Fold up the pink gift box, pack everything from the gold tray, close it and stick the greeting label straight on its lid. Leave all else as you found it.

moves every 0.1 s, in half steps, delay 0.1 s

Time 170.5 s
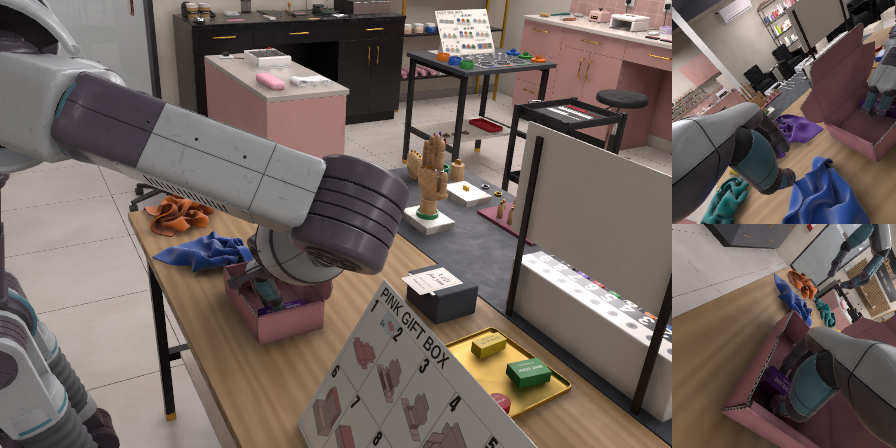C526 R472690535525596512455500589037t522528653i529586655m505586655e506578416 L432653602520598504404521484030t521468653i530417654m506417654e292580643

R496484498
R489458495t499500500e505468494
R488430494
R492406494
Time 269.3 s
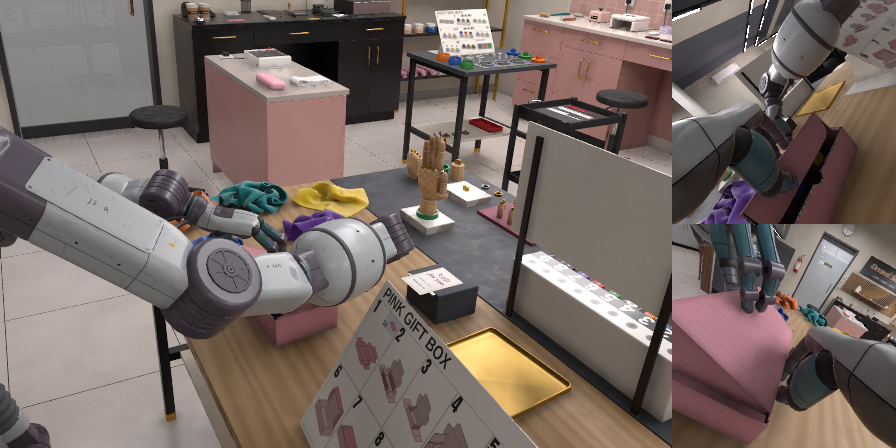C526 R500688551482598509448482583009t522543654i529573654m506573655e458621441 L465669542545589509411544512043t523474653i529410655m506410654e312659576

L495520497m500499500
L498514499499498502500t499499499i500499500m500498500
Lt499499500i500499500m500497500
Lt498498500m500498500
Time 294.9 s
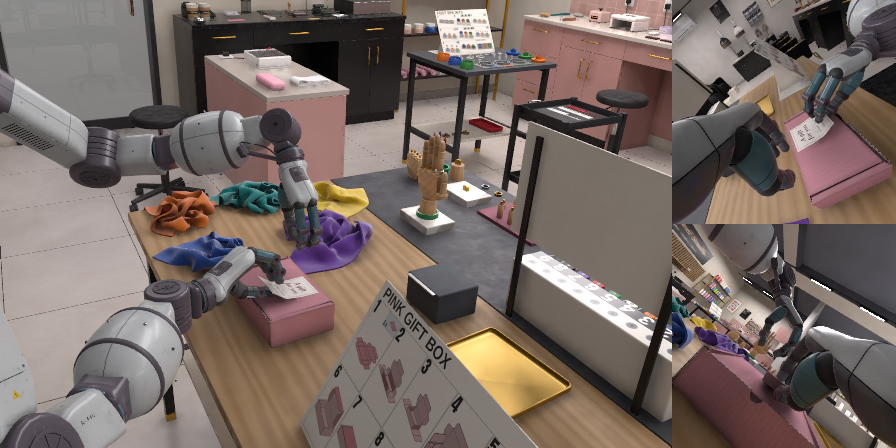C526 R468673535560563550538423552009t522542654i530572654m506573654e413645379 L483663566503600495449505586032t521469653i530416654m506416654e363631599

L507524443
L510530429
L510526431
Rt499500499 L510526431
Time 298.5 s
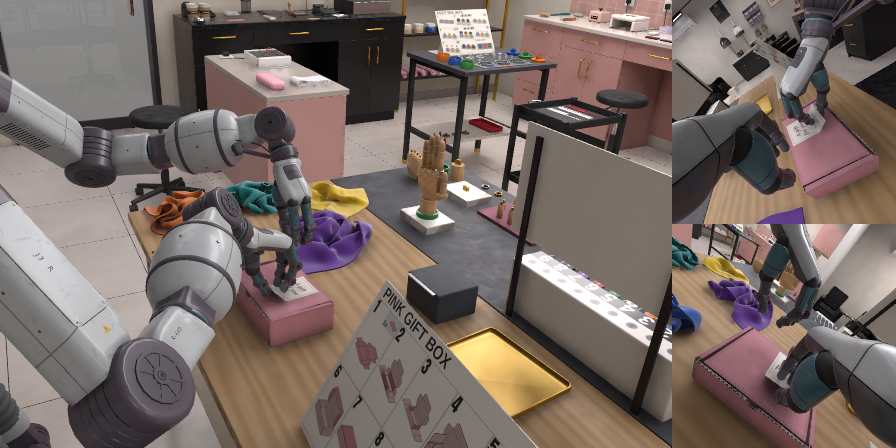C526 R471675536506600505578492562014t521540654i530574654m506575654e442633401 L480663570503600495449505586032t521468654i530416654m506416654e359632600

R504506505481502524500
R503504504491502513500t501502499
R500504500497500505500
R500504500i500500501
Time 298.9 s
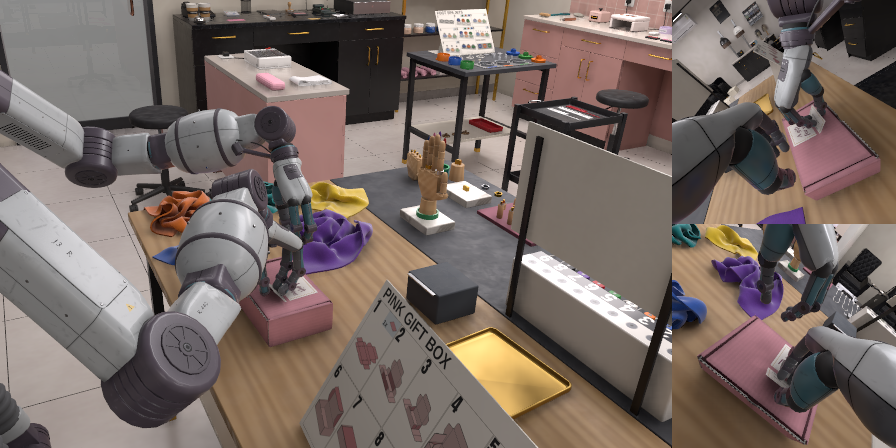C526 R471676536489599491578514560014t521540654i530575654m506575654e448631410 L480663570503600495449505586032t521468654i530416654m506416654e359632601

hold
R500504500t501499499i500502500m500502500
R496504498t501497500i500503500m500504501
R494504495501500498500t501498500i500502500m500502501
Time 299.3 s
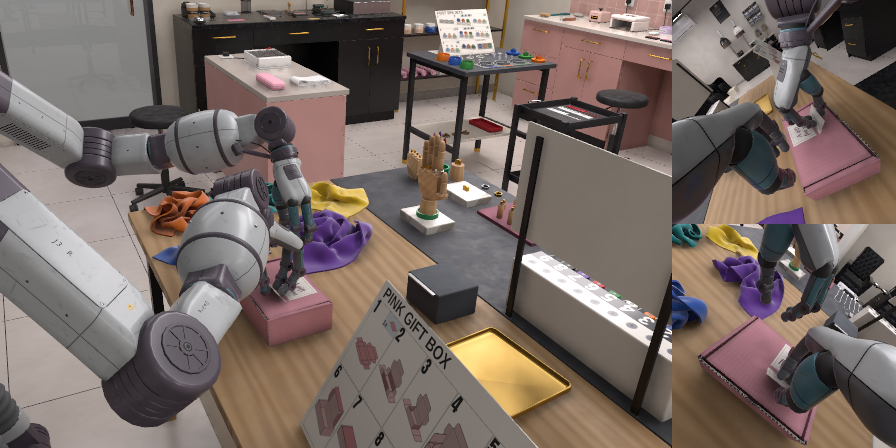C526 R471676536488599491578515561013t521541653i530575655m506575654e448631410 L480664569503600495449505586032t521468654i530416654m506416654e359632600

R493502492502500496500t500495500i500506500m500504500
R493502492503502495500m500501500
R493502492t500491500i500509501m500505500
R492500494502500496500t499495500i500507501m500502500
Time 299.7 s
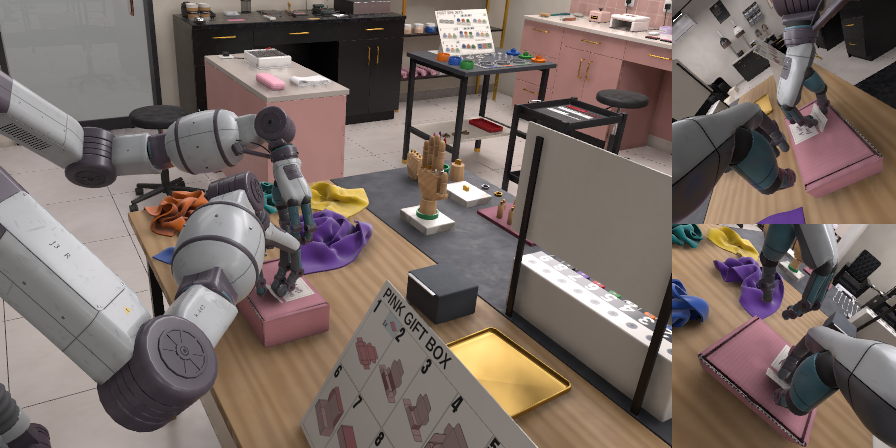C526 R470676535490599493579512560020t522538653i530578654m506579654e447632408 L480663570503600495449505586032t521468654i530416654m506416654e359632601

R494502495t500496501i500509501m500505500
R494502495501500498500m500502500
R494502495501500498500t500496500i500509500m500505500
R494502495501500498500t500499500i500505500m500502500
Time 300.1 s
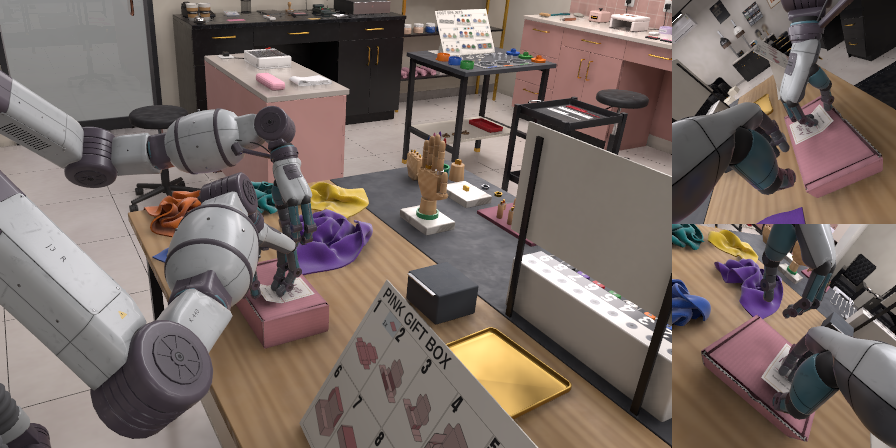C526 R468676534492599494579510561032t522532653i530585655m506583655e446632406 L479663569503600495449505586032t521468654i530416654m506416654e359632600

R494502495501500498500t500496500i500507500m500505500
R494502495t500494500i500509500m500507500
Rt500491500i500512500m500510500
Rt500490500i500514499m500510500
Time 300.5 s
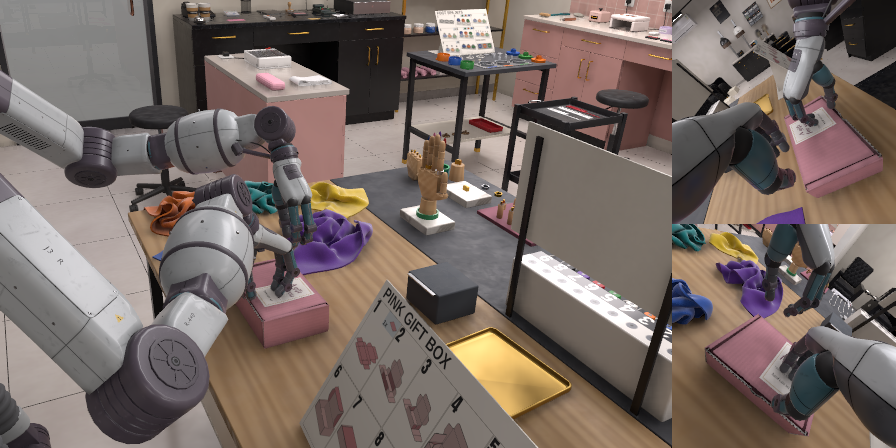C526 R466676532493600495579509561041t522528653i530592654m506588655e445632404 L480663569503600495449505586032t521468654i530416654m506416654e359632600

Ri500512499
Ri500509500
Rt500498500i500505500
Ri500502501
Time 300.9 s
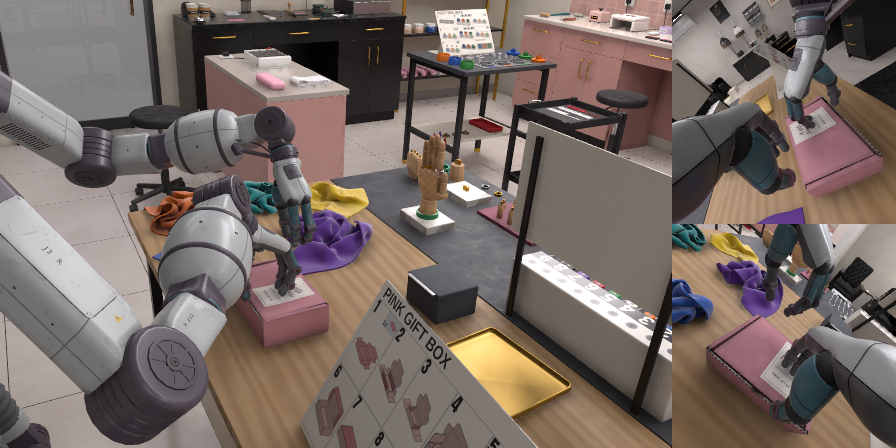C526 R466675532493600495579509561062t521519653i530604654m506598655e445632404 L479663569503600495449505586032t521468654i530416654m506416654e359632600

R500500500i500500501
R498486499i500499501
R496472495501502498500t500502500i500500501m500498500
R487470482509504487500t500505500i500496500m500495500
R474484467518506473500i500496500m500495500 L501502494
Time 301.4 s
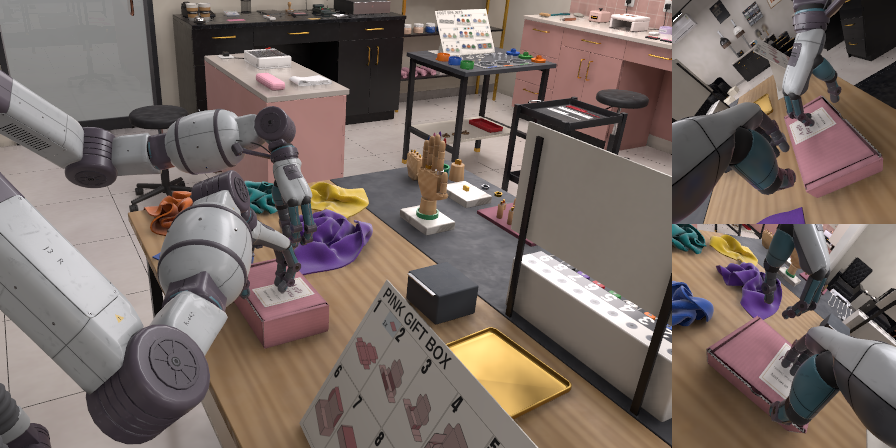C526 R466672532494600495579508561062t521518653i530604655m506598655e445632403 L480663570503600495449505586032t521468654i530416654m506416654e359632601

R461498462522506466500t500504500m500495500e453514429 L506512462500502500500
R455506466523506464500t500504500i500495500m500495500e446518434 L512520432
R455512470523508464500i500495500m500495500 L515528418
R456518473522508466500t500503500i500495500m500495500 L516530416500502500500
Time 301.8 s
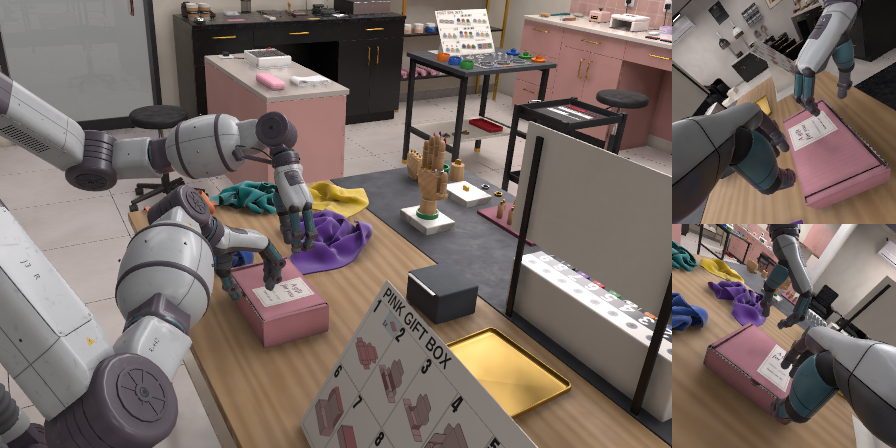C526 R459670526516598510581481556052t522523653i530600655m506591655e436634390 L481666562503600495450505586032t521468654i530416654m506416654e361634597

R456520473522506466500t500503500i500495500m500495500 L517530419
R456522475523506464500t500504500i500495500m500495500 L514526424500502500500
R472536485519508467500t500504500i500495500m500495500e436526476 L507516452
R490550497516508472500t500504500i500494500m500495500 L504504484
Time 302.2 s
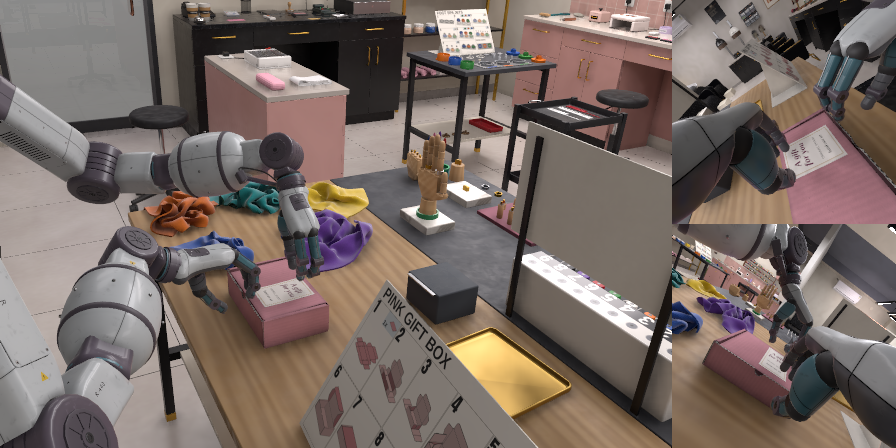C526 R451673521540588524575453546042t522527653i530593655m506585655e420640379 L484672545502600495451505587032t521468654i530416654m506416654e365638589

R502554505513508475500t500504500i500494500m500495500
R504558506512508477500t500505500i500494500m500495500 L499506502
R513544509508506484500t500505500i500494500m500495500 L500514500
R523528512t500505500i500494500m500495500 L500522500
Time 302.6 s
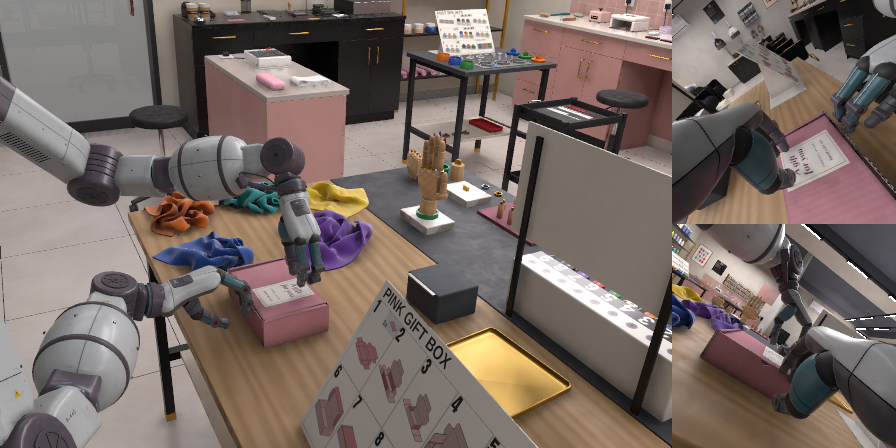C526 R451684521557576530567435536030t522532654i530586655m506579655e410646380 L485673543502600495451505587032t521468654i530416654m506416654e366638588

R520514508t499505500i500495500m500495500 L500524500
Rt499505500i500494500m500495500 L496520498
Rt500505500i500494500m500495500 L482510491
Rt500505500i500494500m500495500 L464508482
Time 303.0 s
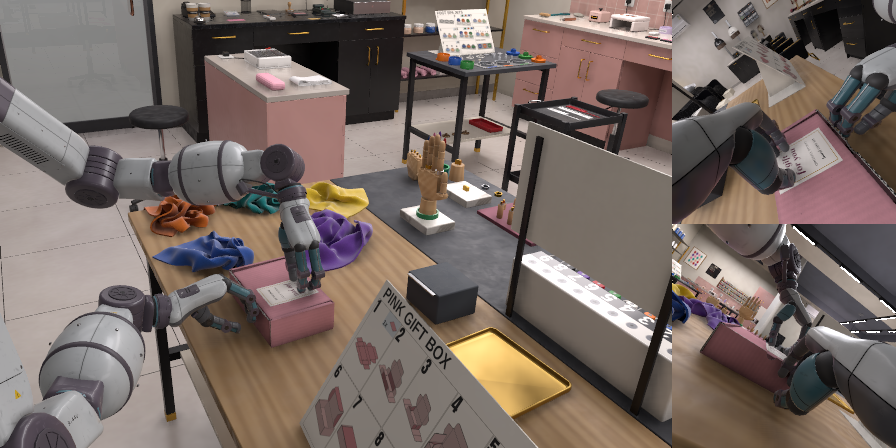C526 R455687523560574531566433534018t521538654i530579655m506573655e410648382 L485676542502600495451505587032t521468654i530416654m506416654e365639587

Rt500505500i500494500m500495500 L454508476
Rt500505500i500494500m500495500 L454508476t503501500
Rt500506500i500494500m500496500 L455506479
Rt500506500i500494500 L457506478t504502500
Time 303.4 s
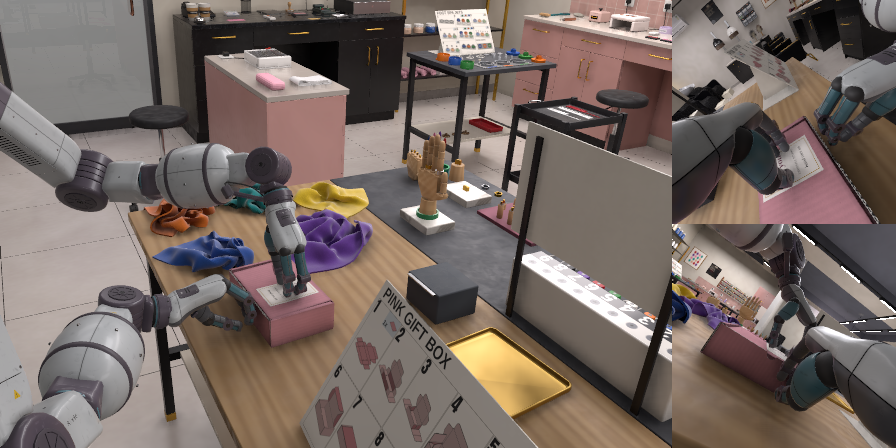C526 R455687523560574531566433534005t521543654i530572655m506567655e410648382 L477677538503600496451505587031t519467653i530416654m506416654e358642588

Rt500506500i500494500 L455504477
Rt500504499i500496499m500498500 L457504478
Rt501515495i500489496m500495498 L473506486t503502500
Rt502517494i500488495m500495497 L493502496t501500500i500501500m500501500
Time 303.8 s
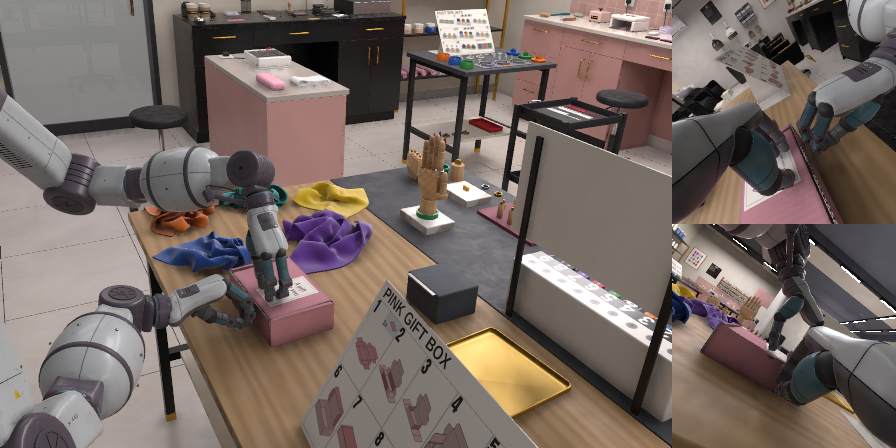C526 R455687523560574531566433534000t522549654i530566655m506564655e410648382 L468677534503600496451505587032t521468653i530416654m506416654e351645589

Rt504531485i499478490m501491494 L516488508t500496500i500504500m500505500
Rt504530486i498479490m501492495 L534474517t499496500
Rt505532484i498477489m501492495 L550476525502500501500i500504500m500505500
R500502500t505533483i498475488m500491495 L559492530504500502500t499497500i500504500m500505500
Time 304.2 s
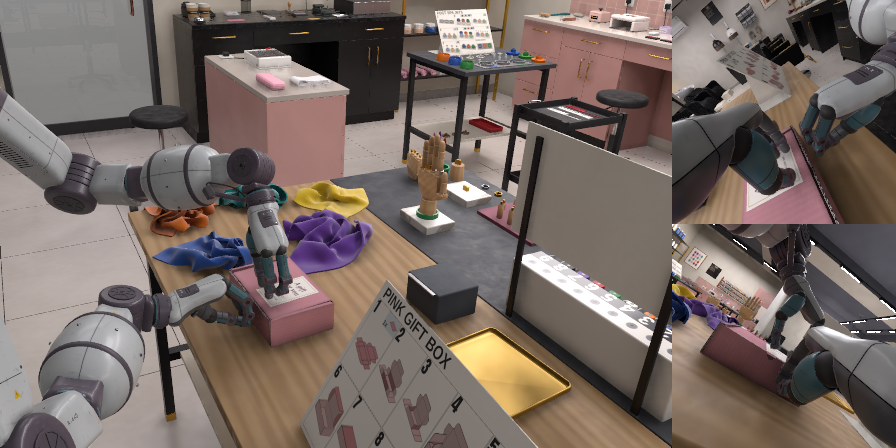C526 R455687523560574531566433534000t521554652i531565655m506561653e410648382 L470674535503600495451505587026t522466653i530419654m506419654e353643589

Ri496477488 L567500532504500502500i500504500m500505500
Ri497476488 L563504530504500502500t500497500i500504500m500505500
Rt506530485i499477489m502493496 L537516519t500497500i500504500m500505500
Rt506529487i499478490m502494497 L508530506t500497500i500504500m500505500
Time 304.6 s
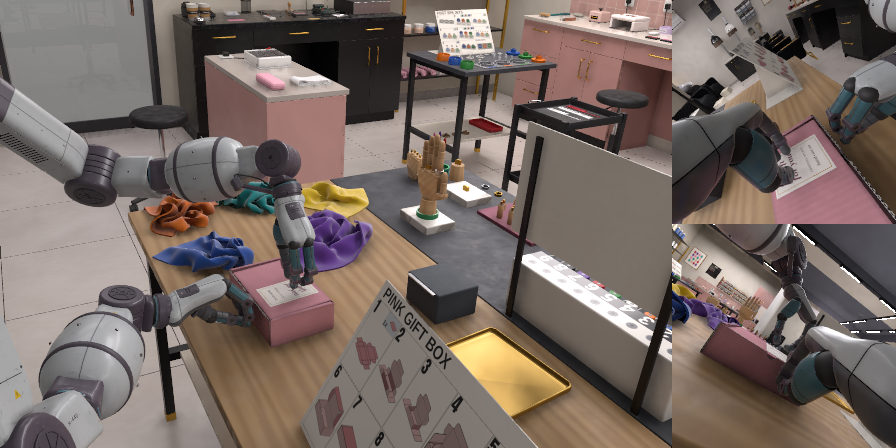C526 R455687523560574530566433534000t520555652i530564654m505560652e410648382 L483674542501600497451502587018t521463653i530423654m506425654e365638588

Rt506530485i499478489m502493496 L482522491t500497500i500505500m500505500
Rt506531484i499476488 L464508482t500497500i500505500m500505500
Rt505527487i499479490m500493496 L455508477t501497501i500505500m500505500
Rt505530485i498477489m500492496 L455506477t501497501i500505500m500505500
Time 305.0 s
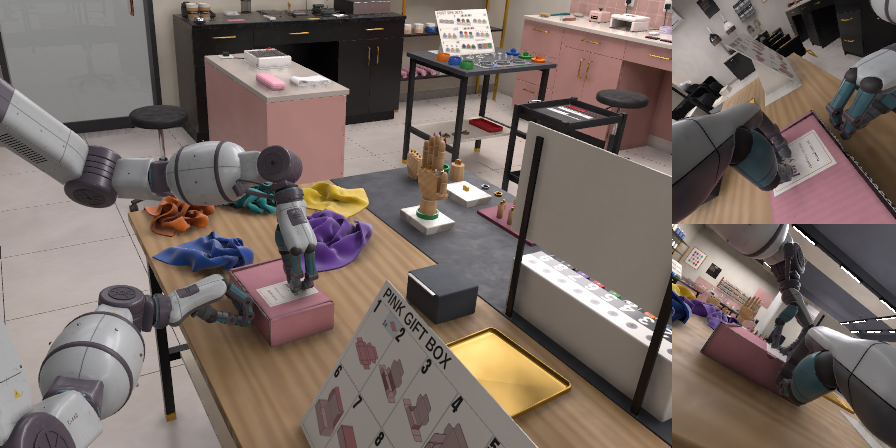C526 R455687523560574531566433534000t521555652i530564655m507561653e410648382 L482677541501600498451502587008t520459652i530429655m506431654e363639588

Rt505531485 L455506477t502497501i500505500
Rt505528486i498478489m501493496 L454506476t502496500i500504500
Rt505526488i498480491m501494497 L454506476t502495500
Ri498480490 L456504480t501495500
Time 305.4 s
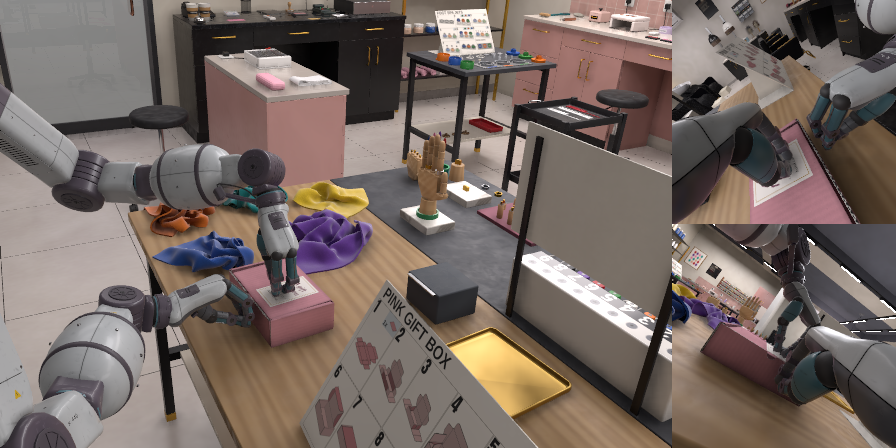C526 R455687523560574531566433534000t521555652i531564655m506560653e410648382 L472677536501600499451502587000t520454653i530434655m506436654e356643589

Rt505528486i498478489m500493496 L472504488e478514495
Rt505527487i500479490m500493496 L489506495t502495498i500505498m500502499
Rt506528487i501478490 Lt504481493i499515494m500507497
Rt505528487i498478490 Lt506468485i499523489m501511494
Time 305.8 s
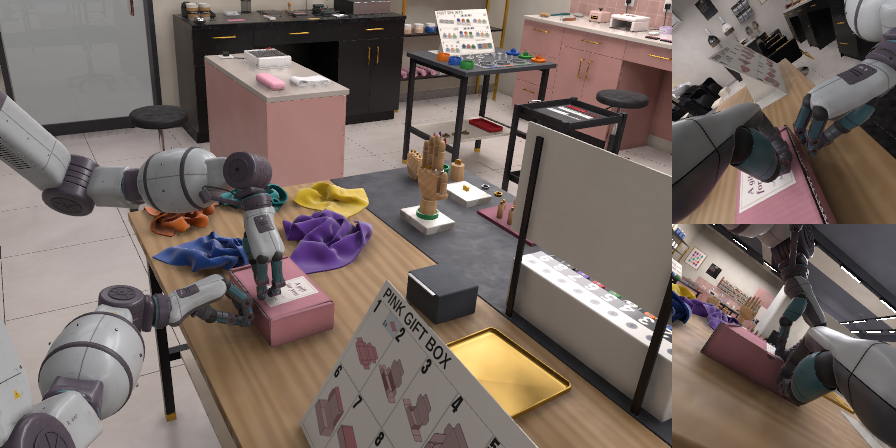C526 R455687523560574531566433534000t520555652i531565655m505560653e410648382 L467678533501600498451502587000t520450653i530435655m506436654e351645588

Ri495480490 Lt506465483i499524488m501511494
Rt505524489i497480491
Rt505522490i499481491m501494497 L501502498500500500500t506467484
Rt506522490i501481492m501495497
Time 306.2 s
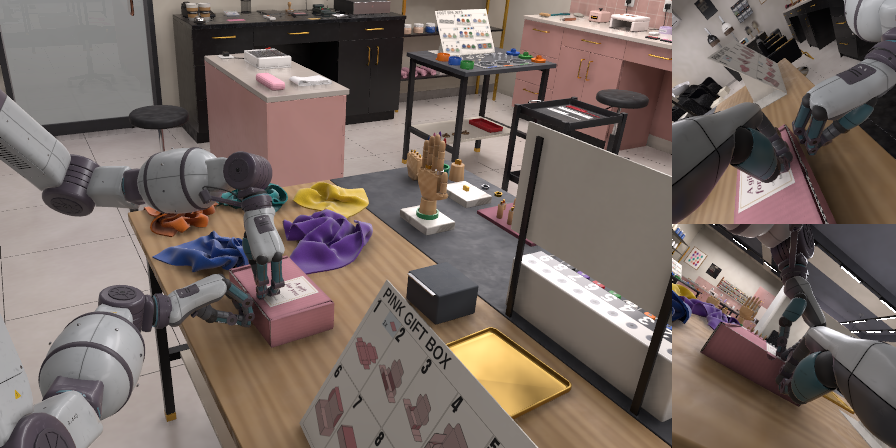C526 R455687523560574530566433534000t519556651i528565655m505561653e410648382 L466678533501600498451502587000t520447652i529437654m506439653e351645588

Rt506521491i504481492 Lt506468484i499524488m501510495
Rt506522490 Lt506472487i499522490m500509496
Rt505523489i499480491m501494497 Lt505476490i499519492m500507497
Rt504523489 Lt504479491i499515493m499505497
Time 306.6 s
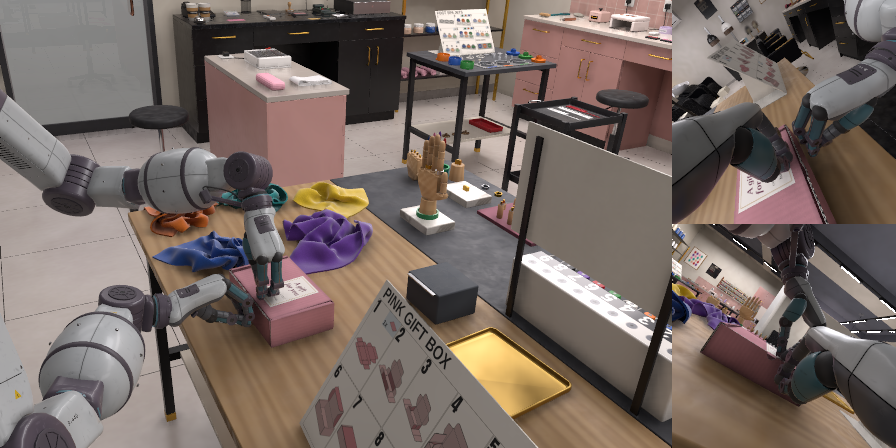C526 R455687523560574530566433534000t521557651i533564655m505561653e410648382 L467678533501600498451502587000t520447652i530437654m507439653e351645588

Rt504525487i495481490m501493496 Lt503485494i499511495m501502498
hold
Rt505526487i496479490m501492496 Lt505477490i499516492m501505497
Rt507529485i499475488m501490495 Lt505476490i499517492
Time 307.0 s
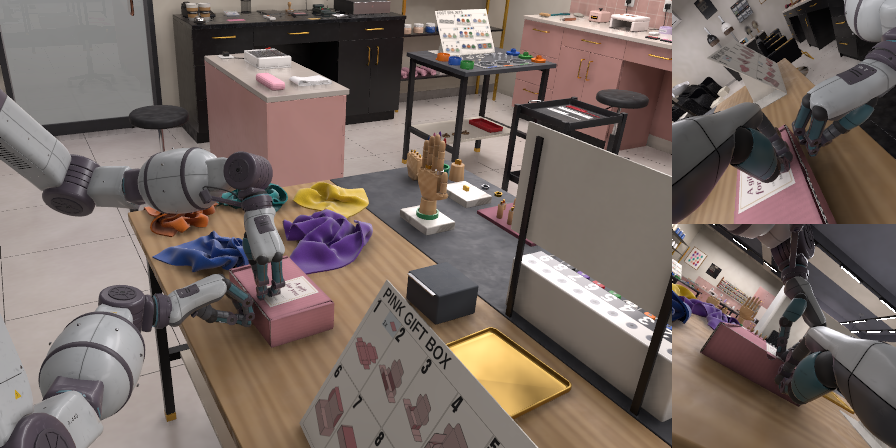C526 R455687523560574531566433534000t519557651i529565655m506561653e410648382 L467678533501600498451502587000t520448652i530437654m506439653e351645588

R506502501i500474488 L500504500t505475489i500518491m500507496
R517502502i499475488m502491495e513494502 L500508500t505479492i502518493m500507497
R518502500t506525488i498479490m502493496 L500510500t505484494i503515495m500506498
Rt506524488 Lt504489496i503512496m500504499
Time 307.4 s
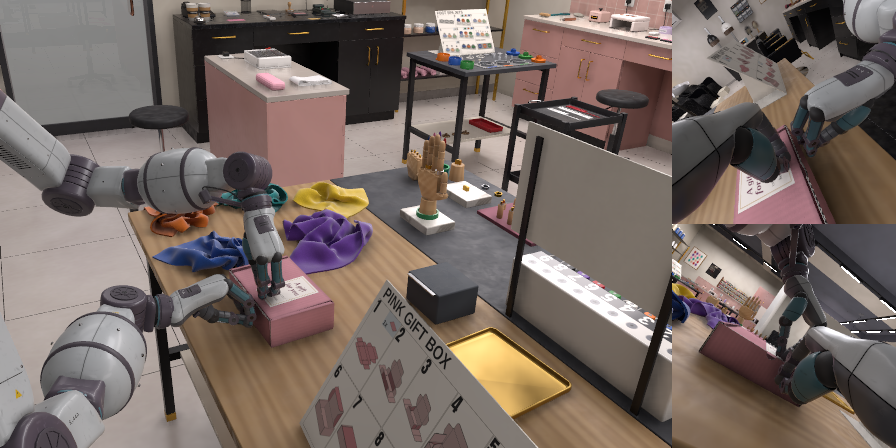C526 R456687523560574531566433534000t519558650i531564655m505561653e411648382 L466678533501600498451502587000t519447652i527436654m506439653e351645588

Rt506529485i498476488m500491495 L505496503t503493498i500508497m500502499
L514480507t502498500i499502499m500498500
Rt507528486m501491495 L543474522496496498500t502500500i499499499m500495500
Rt506525488i499478490m502492496 L571484536495492497500t501509501i500486502m500486502
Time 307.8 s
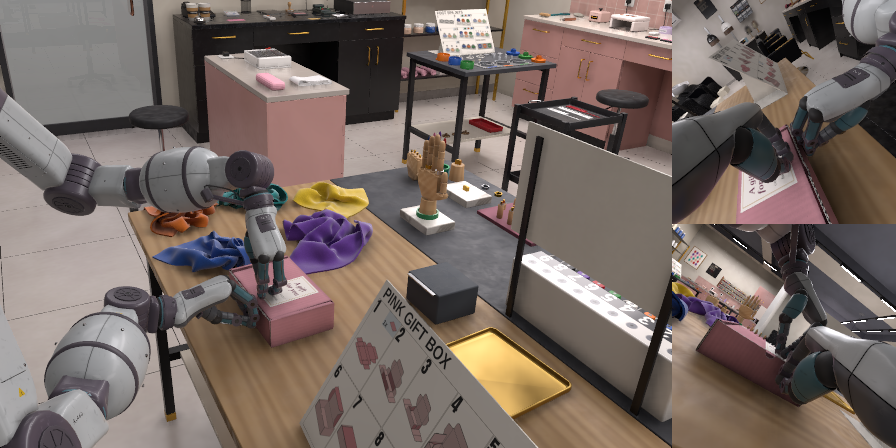C526 R457688523560574530566433534000t519558650i530565655m505561653e411647382 L468676534501600499451502587000t520449652i530437655m505439653e353644589

Rt506524489 L559500530495494497500t501518501i500482500m499482501
Rt506526487i499477489 L527502514t501520501i500483501m501484500
Rt506524489i499478490 Lt500513500i499488499m501487500
Rt506522490i499479491m501493496 Lm501493500
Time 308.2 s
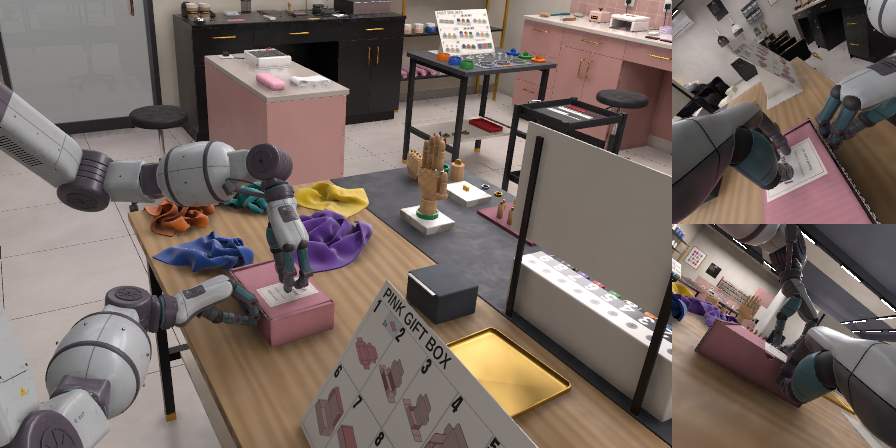C526 R458688523560574530566433534000t519558651i529565655m506562653e411647382 L479675539502600495448505585022t521463654i530421655m505422654e360642588

L496510498503498495500i500497499
Rt504520490i497481491m500493496 L496526498506498492500
Rt503519491i494484492 L489526495505500494500
L480514487
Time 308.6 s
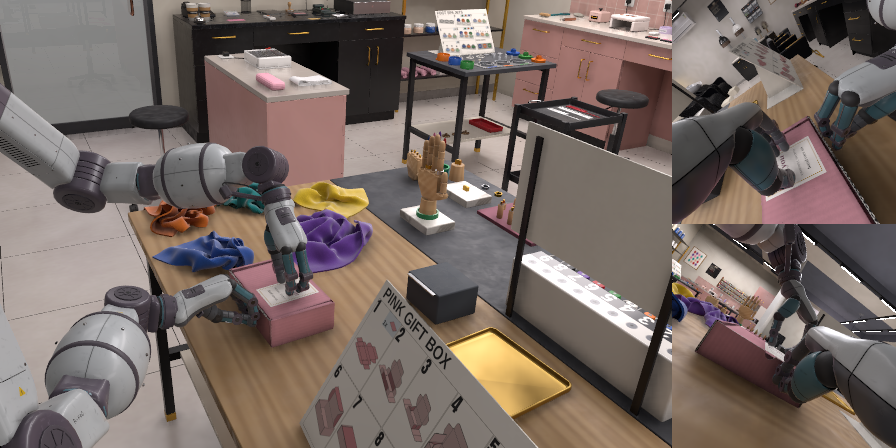C526 R457688523560574530566433534000t521558651i536562654m507562653e411647382 L479677539505600497447505585033t521469653i530415654m506415654e357643588

Rt504521490i494484492m501493496 L471514483t502501500
Rt506521490i498480491 L467514481t505502501
Rt507523489i500478490m502491495 L467514481t507502501
Ri500477489 L469514482t507503501
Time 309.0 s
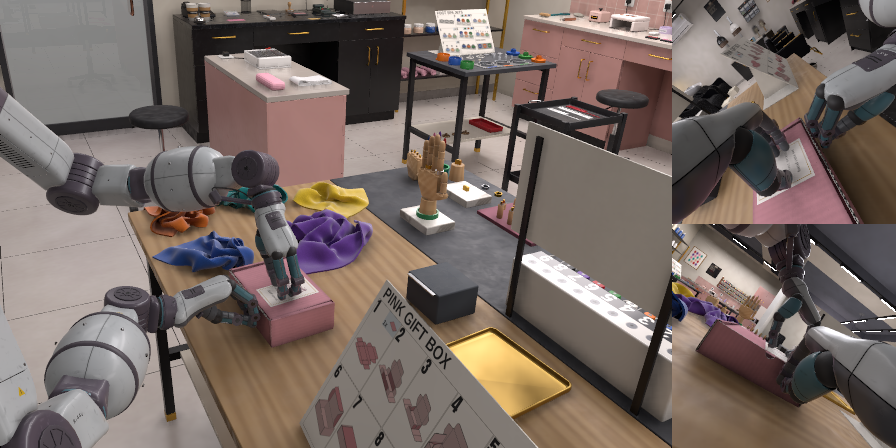C526 R457688523559574530566433534000t518559650i528566655m505563654e411647382 L474677536507600499448504585032t517468652i530415654m506415654e353644588

Rt506522489i498479490m501491495 L477514488t508503501
Rt506523489i498478490 L488514494t509503501
Rt506523488i496479490m501490495 Lt509504502
Rt506522489i498479490m501491495 Lt509504502
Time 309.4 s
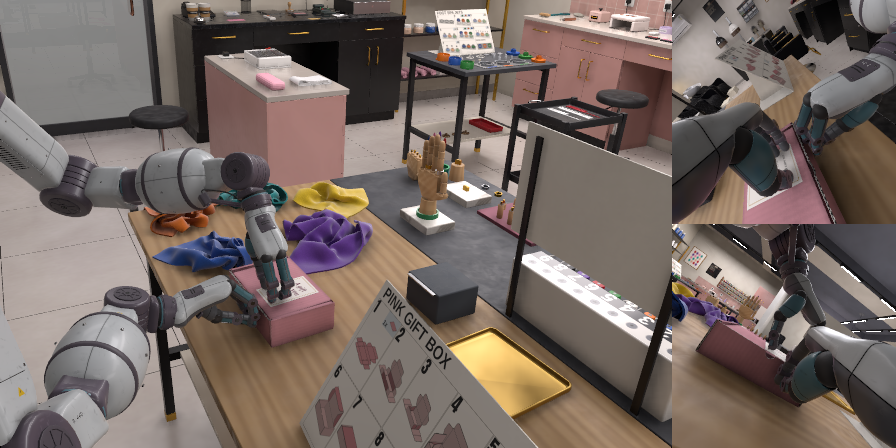C526 R457688523560574530566433534000t519560650i531564655m506563654e411647382 L470677534507600500448504585032t518468652i530415654m506415654e350645588

Rt506520490i499479490 Lt509504502
Rt506522489i497479490
Rt506522489 Lt509505501
hold
hold
